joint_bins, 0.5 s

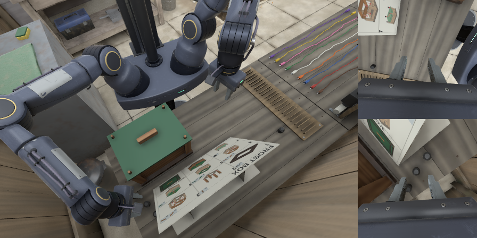R joints 43 58 50 82 -57 60 -47, 556 -281 101, 8 22 -97, 92 -39 -1, 44. L joints 23 14 46 121 -33 61 -29, 343 160 256, 0 0 -100, -94 -33 0, 44. Torso joints 582. Base. Camera 646 -93 777, -46 11 -88, 39 92 -9

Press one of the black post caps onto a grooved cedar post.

129 136 128 130 120 123 125 103 168 101 114 126 146 124 62 103 127 128 128 128
